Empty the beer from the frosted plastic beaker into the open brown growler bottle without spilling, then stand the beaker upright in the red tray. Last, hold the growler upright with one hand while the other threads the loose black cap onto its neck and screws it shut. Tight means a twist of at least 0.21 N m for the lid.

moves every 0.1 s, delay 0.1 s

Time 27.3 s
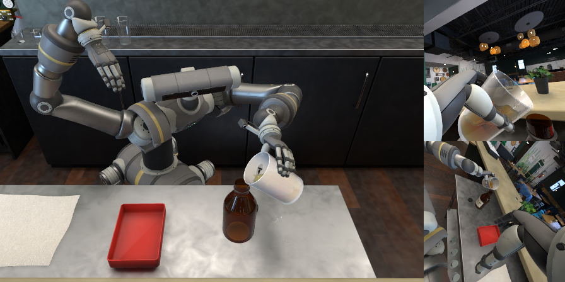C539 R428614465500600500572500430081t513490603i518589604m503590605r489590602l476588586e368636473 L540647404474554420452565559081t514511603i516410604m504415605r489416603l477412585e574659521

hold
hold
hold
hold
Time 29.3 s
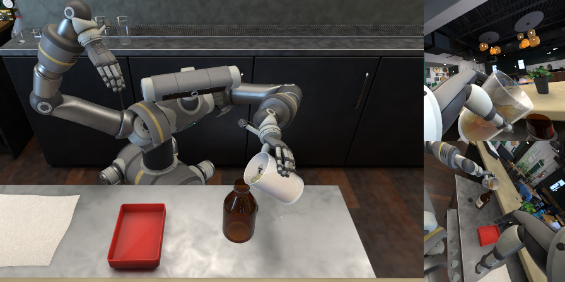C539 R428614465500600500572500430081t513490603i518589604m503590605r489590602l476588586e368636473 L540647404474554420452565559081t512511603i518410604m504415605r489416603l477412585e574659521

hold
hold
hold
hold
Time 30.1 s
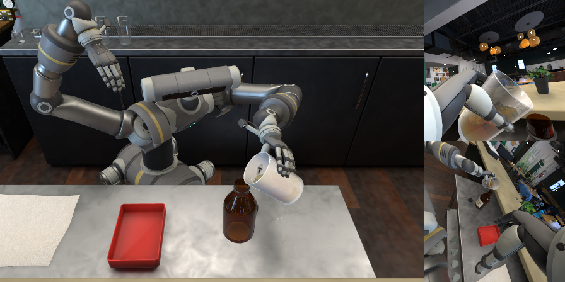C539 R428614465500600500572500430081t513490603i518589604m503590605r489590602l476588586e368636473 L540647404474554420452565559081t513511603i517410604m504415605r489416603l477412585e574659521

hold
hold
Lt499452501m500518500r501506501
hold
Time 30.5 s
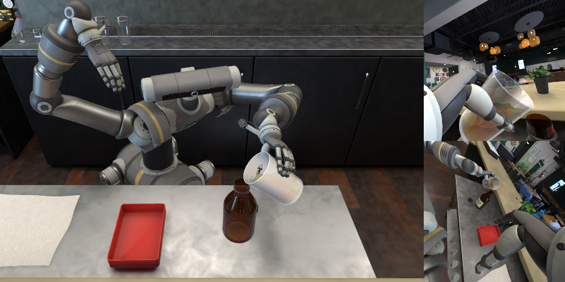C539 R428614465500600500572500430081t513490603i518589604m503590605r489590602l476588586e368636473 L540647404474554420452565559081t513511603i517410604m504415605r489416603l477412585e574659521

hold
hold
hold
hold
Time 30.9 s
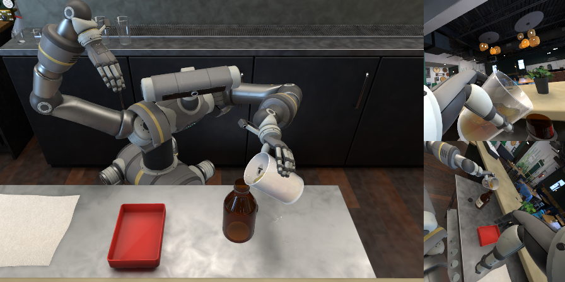C539 R428614465500600500572500430081t513490603i518589604m503590605r489590602l476588586e368636473 L540647404474554420452565559081t512511603i517410604m503415606r489416603l477412585e574659521

hold
hold
hold
hold
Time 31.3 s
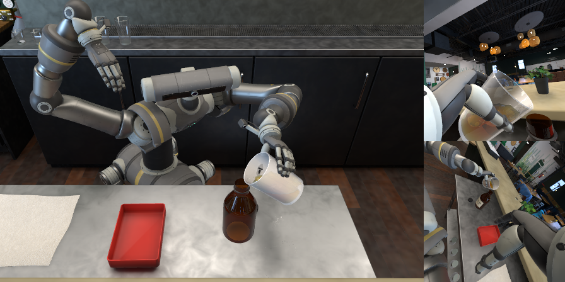C539 R428614465500600500572500430081t513490603i518589604m503590605r489590602l476588586e368636473 L540647404474554420452565559081t512511603i517410604m503415606r489416603l477412585e574659521

hold
hold
hold
hold
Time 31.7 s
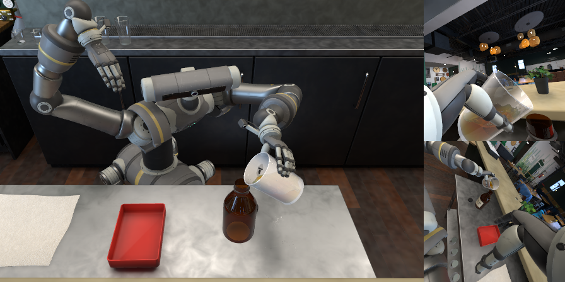C539 R428614465500600500572500430081t513490603i518589604m503590605r489590602l476588586e368636473 L540647404474554420452565559081t512511603i517410604m503415606r489416603l477412585e574659521

hold
hold
hold
hold
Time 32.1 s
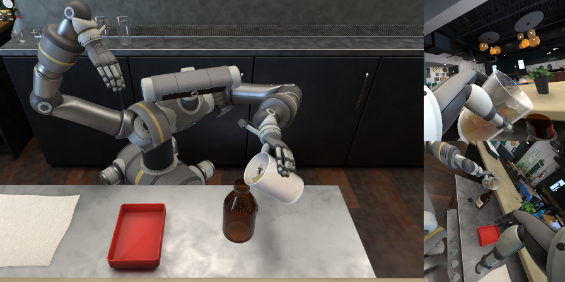C539 R428614465500600500572500430081t513490603i518589604m503590605r489590602l476588586e368636473 L540647404474554420452565559081t512511603i517410604m503415606r489416603l477412585e574659521

hold
hold
hold
hold
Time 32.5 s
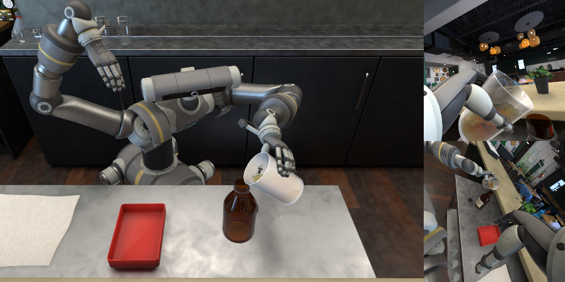C539 R428614465500600500572500430081t513490603i518589604m503590605r489590602l476588586e368636473 L540647404474554420452565559081t512511603i517410604m503415606r489416603l477412585e574659521

hold
hold
hold
hold
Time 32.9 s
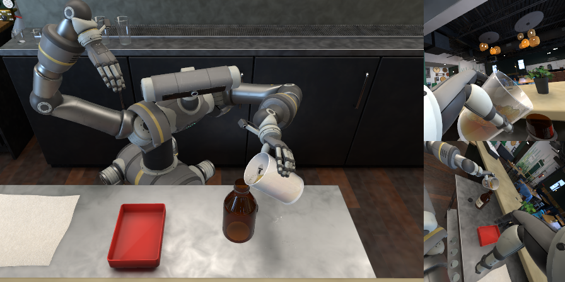C539 R428614465500600500572500430081t513490603i518589604m503590605r489590602l476588586e368636473 L540647404474554420452565559081t512511603i517410604m503415606r489416603l477412585e574659521

hold
hold
hold
hold
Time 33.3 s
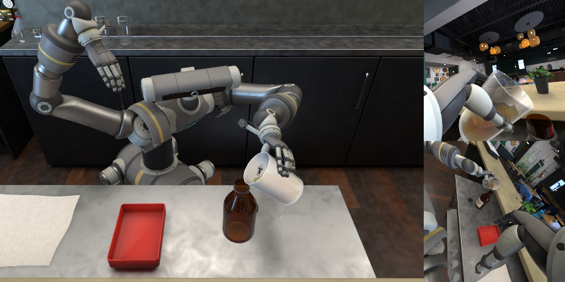C539 R428614465500600500572500430081t513490603i518589604m503590605r489590602l476588586e368636473 L540647404474554420452565559081t512511603i517410604m503415606r489416603l477412585e574659521

hold
Lt501453501i502519505r500507501
hold
hold
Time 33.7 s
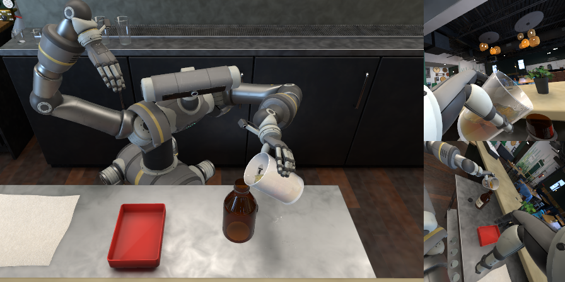C539 R428614465500600500572500430081t513490603i518589604m503590605r489590602l476588586e368636473 L540647404474554420452565559081t512511603i517410604m503415606r489416603l477412585e574659521

hold
hold
hold
hold
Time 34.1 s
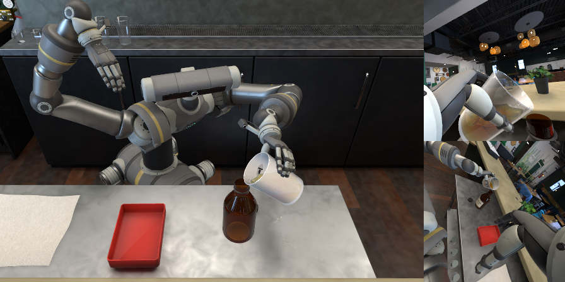C539 R428614465500600500572500430081t513490603i518589604m503590605r489590602l476588586e368636473 L540647404474554420452565559081t512511603i518410604m504415606r489416603l477412585e574659521

hold
hold
hold
hold
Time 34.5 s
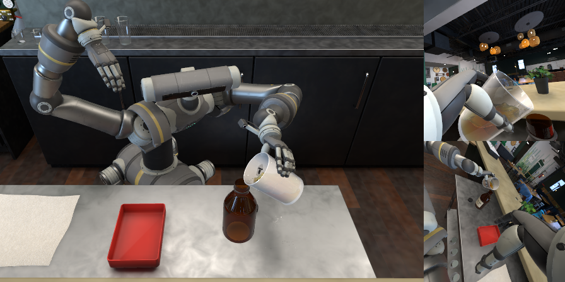C539 R428614465500600500572500430081t513490603i518589604m503590605r489590602l476588586e368636473 L540647404474554420452565559081t512511603i518410604m504415606r489417603l477412585e574659521

hold
hold
hold
Lt501453501i500519504
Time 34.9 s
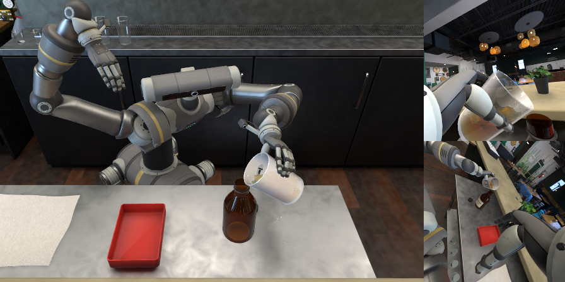C539 R428614465500600500572500430081t513490603i518589604m503590605r489590602l476588586e368636473 L540647404474554420452565559081t512511603i518410604m504415606r489417603l477412585e574659521

hold
hold
hold
hold
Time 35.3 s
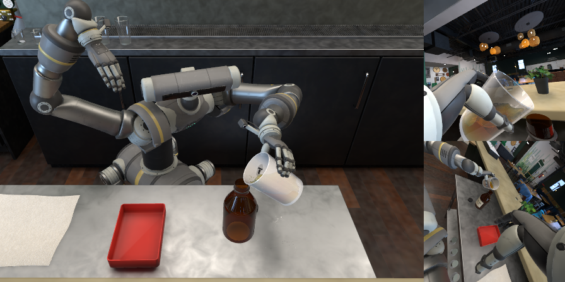C539 R428614465500600500572500430081t513490603i518589604m503590605r489590602l476588586e368636473 L540647404474554420452565559081t512512603i518410604m503415606r489417603l477412585e574659521

hold
hold
hold
hold
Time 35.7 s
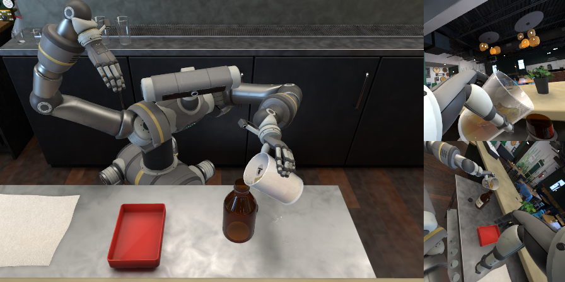C539 R428614465500600500572500430081t513490603i518589604m503590605r489590602l476588586e368636473 L540647404474554420452565559081t513512603i517410604m504416606r489417603l477412585e574659521

hold
hold
hold
hold
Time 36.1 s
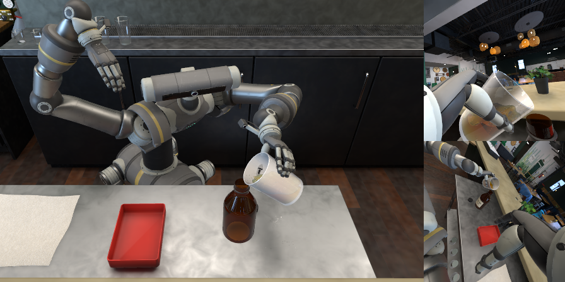C539 R428614465500600500572500430081t513490603i518589604m503590605r489590602l476588586e368636473 L540647404474554420452565559081t513512603i518410604m503416606r489417603l477412585e574659521

hold
hold
hold
hold
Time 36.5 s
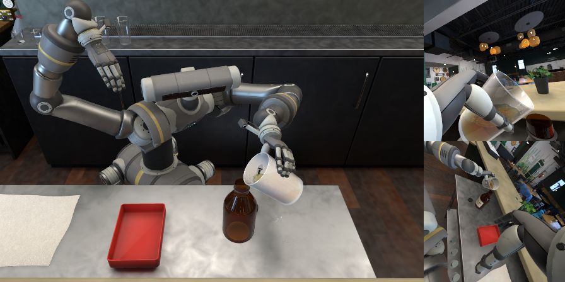C539 R428614465500600500572500430081t513490603i518589604m503590605r489590602l476588586e368636473 L540647404474554420452565559081t513512603i517410604m503416606r489417603l477412585e574659521

hold
hold
hold
hold
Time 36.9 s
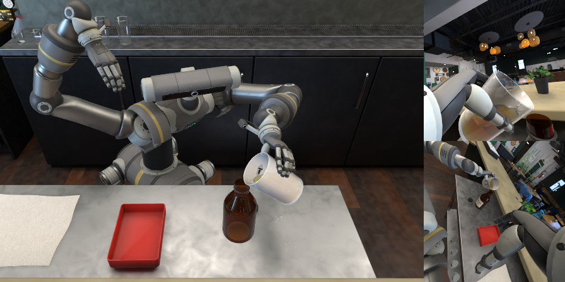C539 R428614465500600500572500430081t513490603i518589604m503590605r489590602l476588586e368636473 L540647404474554420452565559081t513512603i517410604m503416606r489417603l477412585e574659521

hold
hold
hold
hold
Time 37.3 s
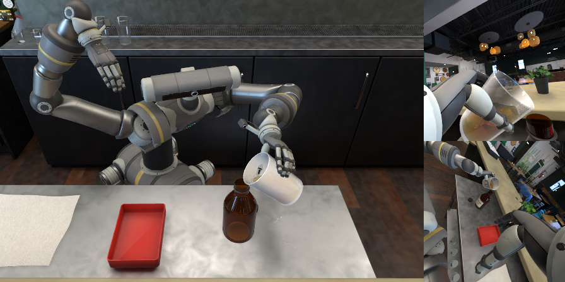C539 R428614465500600500572500430081t513490603i518589604m503590605r489590602l476588586e368636473 L540647404474554420452565559081t513511603i518410604m503416606r489417603l477412585e574659521

hold
hold
hold
Lt500454501i499519504r501506501
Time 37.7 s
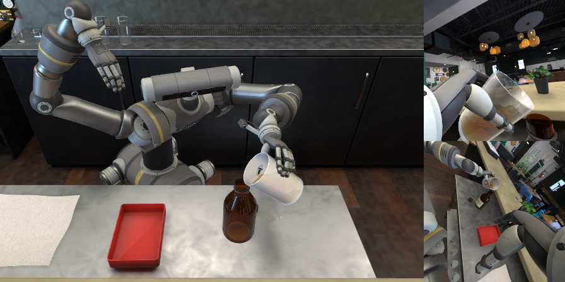C539 R428614465500600500572500430081t513490603i518589604m503590605r489590602l476588586e368636473 L540647404474554420452565559081t513511603i517410604m504416606r489417603l477412585e574659521

hold
hold
hold
hold
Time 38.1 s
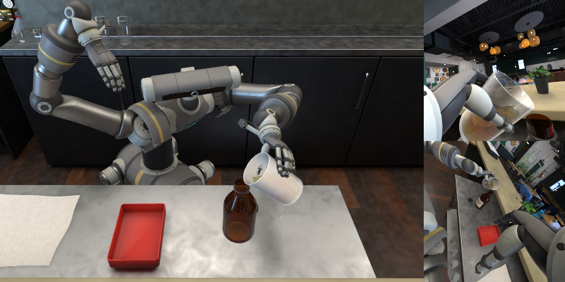C539 R428614465500600500572500430081t513490603i518589604m503590605r489590602l476588586e368636473 L540647404474554420452565559081t513512603i516410604m503416606r489417603l477412585e574659521

hold
hold
hold
Lt499454501i501518504m500516499r501504501
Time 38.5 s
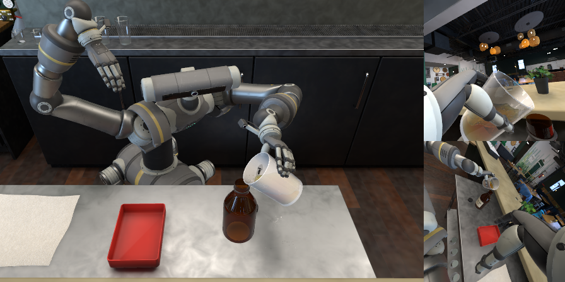C539 R428614465500600500572500430081t513490603i518589604m503590605r489590602l476588586e368636473 L540647404474554420452565559081t513512603i516410604m503416606r489417603l477412585e574659521

hold
hold
hold
hold
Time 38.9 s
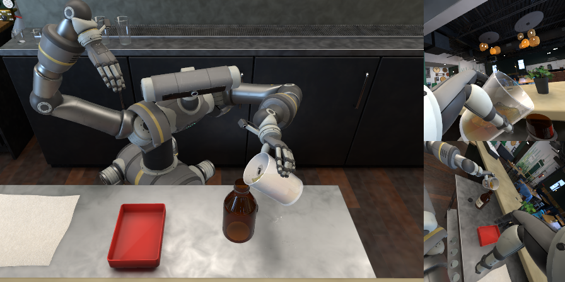C539 R428614465500600500572500430081t513490603i518589604m503590605r489590602l476588586e368636473 L540647404474554420452565559081t512512603i517410604m503416606r490417604l477412585e574659521

hold
hold
hold
hold
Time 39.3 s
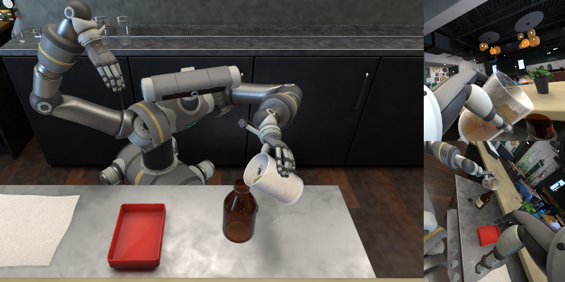C539 R428614465500600500572500430081t513490603i518589604m503590605r489590602l476588586e368636473 L540647404474554420452565559081t511512603i517410604m503416606r490417604l477412585e574659521

hold
hold
hold
hold
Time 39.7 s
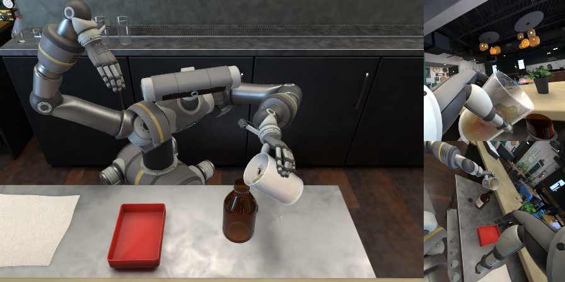C539 R428614465500600500572500430081t513490603i518589604m503590605r489590602l476588586e368636473 L540647404474554420452565559081t511512603i517410604m503416606r490417604l477412585e574659521

hold
hold
Lt502454501r499504501
hold
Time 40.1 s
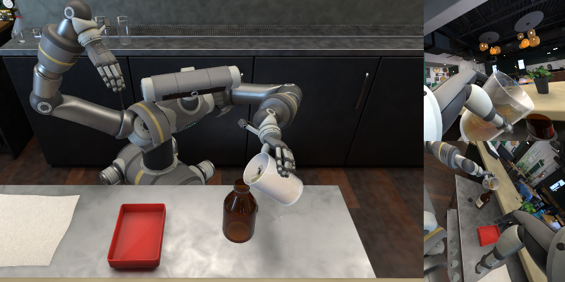C539 R428614465500600500572500430081t513490603i518589604m503590605r489590602l476588586e368636473 L540647404474554420452565559081t511511603i517410604m503416606r490417604l477412585e574659521

hold
hold
hold
hold
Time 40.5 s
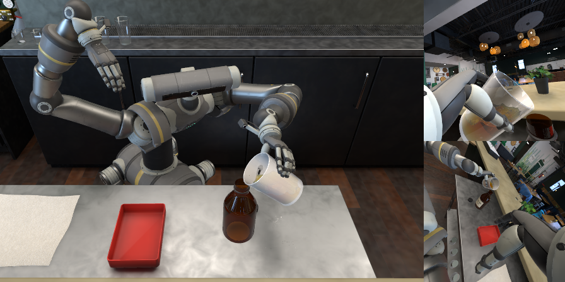C539 R428614465500600500572500430081t513490603i518589604m503590605r489590602l476588586e368636473 L540647404474554420452565559081t512511603i517410604m503416606r489417604l477412585e574659521

hold
hold
hold
hold
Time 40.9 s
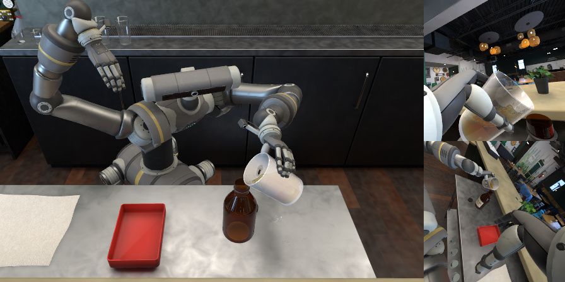C539 R428614465500600500572500430081t513490603i518589604m503590605r489590602l476588586e368636473 L540647404474554420452565559081t513511603i517410604m503416606r489417604l477412585e574659521

hold
Lt500456501i501517504r501502500
Lt499460503i501515504m501514500
Lt499463503i501514504
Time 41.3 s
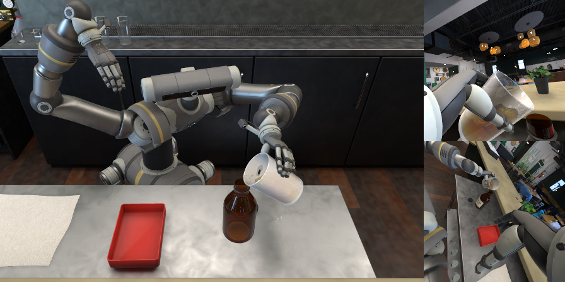C539 R428614465500600500572500430081t513490603i518589604m503590605r489590602l476588586e368636473 L540647404474554420452565559081t512511603i517410604m503416606r489417604l477412585e574659521

Lt499465504i501513504m500513500r500502500
Lt500466504i501511503
Lt500467504
Lt500468504i501510503m500512500r500503500
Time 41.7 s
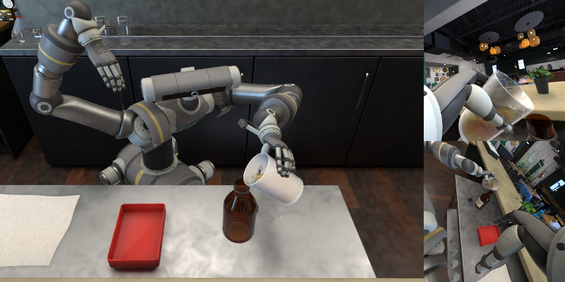C539 R428614465500600500572500430081t513490603i518589604m503590605r489590602l476588586e368636473 L540647404474554420452565559081t511512603i517410604m503416606r489416603l477412585e574659521

hold
Lt501469504
hold
Lr500503501
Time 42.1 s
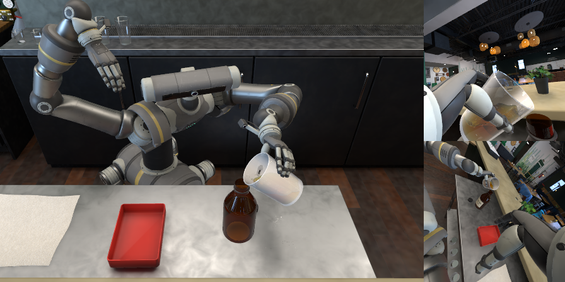C539 R428614465500600500572500430081t513490603i518589604m503590605r489590602l476588586e368636473 L540647404474554420452565559081t512512603i518411604m503416606r489417603l477412585e574659521

hold
hold
hold
hold
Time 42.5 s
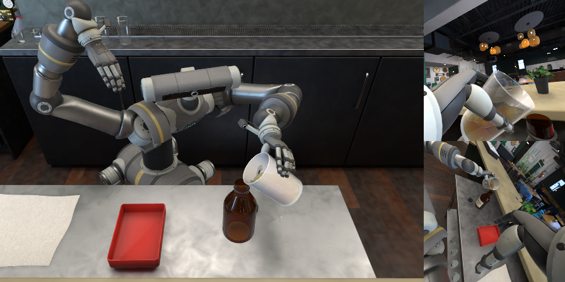C539 R428614465500600500572500430081t513490603i518589604m503590605r489590602l476588586e368636473 L540647404474554420452565559081t513512603i517411604m503416606r489417603l477412585e574659521

hold
hold
hold
hold
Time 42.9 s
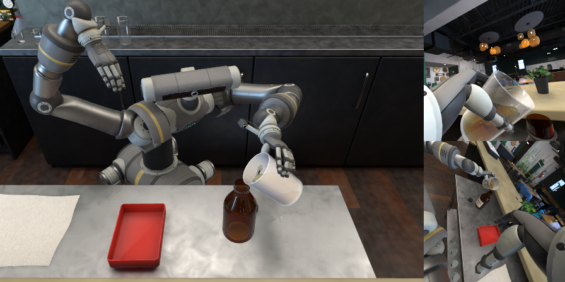C539 R428614465500600500572500430081t513490603i518589604m503590605r489590602l476588586e368636473 L540647404474554420452565559081t513512603i517411604m503416606r489417604l477412585e574659521

hold
hold
hold
Lt499470504i500509503r500502500
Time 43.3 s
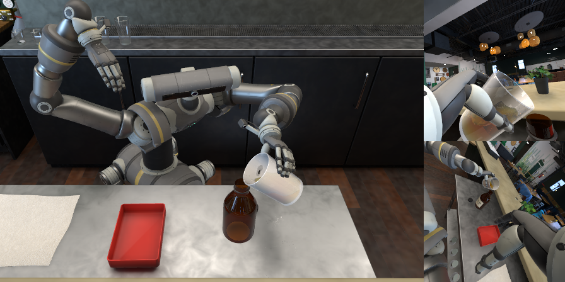C539 R428614465500600500572500430081t513490603i518589604m503590605r489590602l476588586e368636473 L540647404474554420452565559081t513512603i517410604m503416606r489417604l477412585e574659521

hold
hold
hold
hold
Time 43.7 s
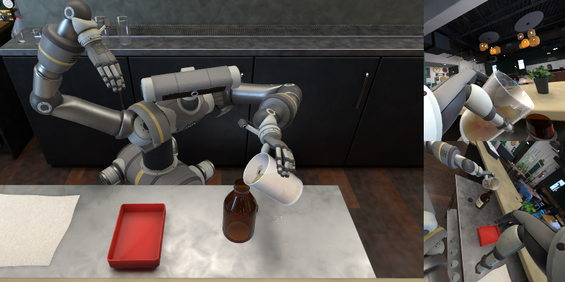C539 R428614465500600500572500430081t513490603i518589604m503590605r489590602l476588586e368636473 L540647404474554420452565559081t512511603i517411604m503416606r489417603l477412585e574659521

hold
hold
hold
hold
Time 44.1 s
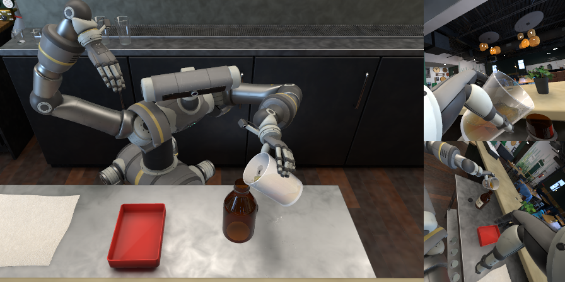C539 R428614465500600500572500430081t513490603i518589604m503590605r489590602l476588586e368636473 L540647404474554420452565559081t512511603i517411604m503416606r489417603l477412585e574659521

hold
hold
hold
Lt499470504m501512500r501503501
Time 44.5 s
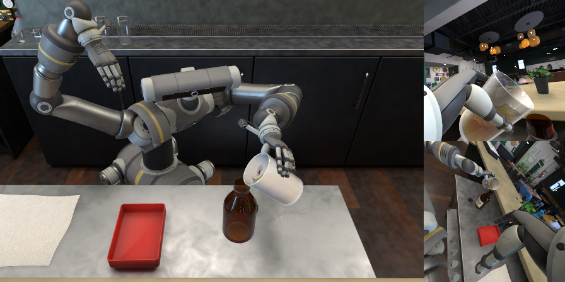C539 R428614465500600500572500430081t513490603i518589604m503590605r489590602l476588586e368636473 L540647404474554420452565559081t512511603i517411604m503416606r489417603l477412585e574659521

hold
hold
hold
hold
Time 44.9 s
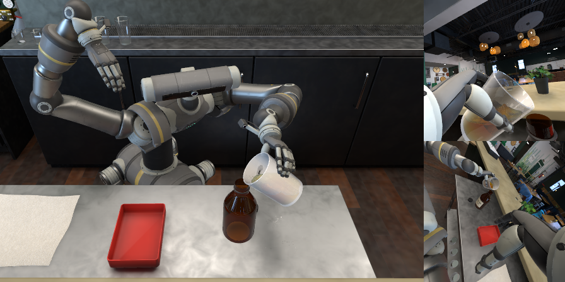C539 R428614465500600500572500430081t513490603i518589604m503590605r489590602l476588586e368636473 L540647404474554420452565559081t512511603i517411604m504415606r490416604l477412585e574659521

hold
hold
hold
hold
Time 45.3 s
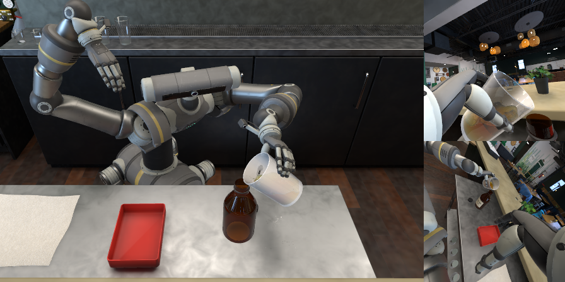C539 R428614465500600500572500430081t513490603i518589604m503590605r489590602l476588586e368636473 L540647404474554420452565559081t512511603i517411604m504415606r490416604l477412585e574659521

hold
hold
hold
hold
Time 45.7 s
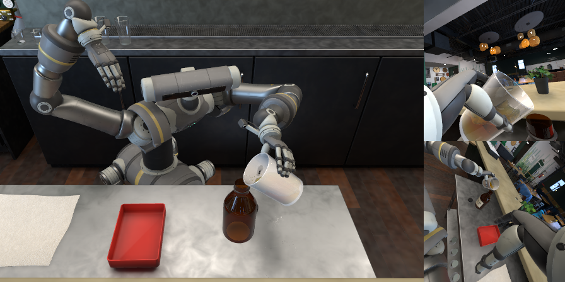C539 R428614465500600500572500430081t513490603i518589604m503590605r489590602l476588586e368636473 L540647404474554420452565559081t512511603i517411604m504415606r490416604l477412585e574659521

hold
hold
Lt500471504r500502500
hold
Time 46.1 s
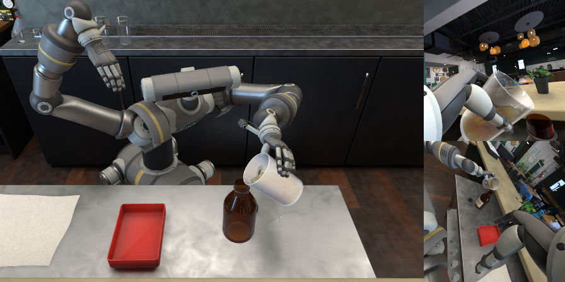C539 R428614465500600500572500430081t513490603i518589604m503590605r489590602l476588586e368636473 L540647404474554420452565559081t512511603i517411604m504415606r490416604l477412585e574659521

hold
hold
hold
hold
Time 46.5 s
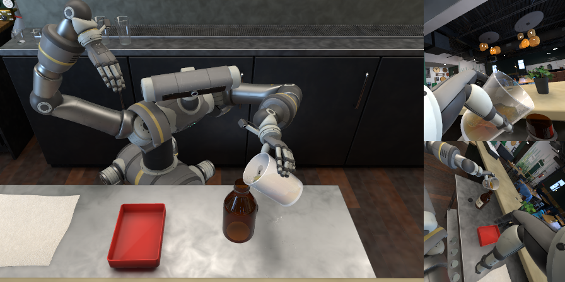C539 R428614465500600500572500430081t513490603i518589604m503590605r489590602l476588586e368636473 L540647404474554420452565559081t512511603i517411604m504415606r490416603l477412585e574659521

hold
hold
hold
hold
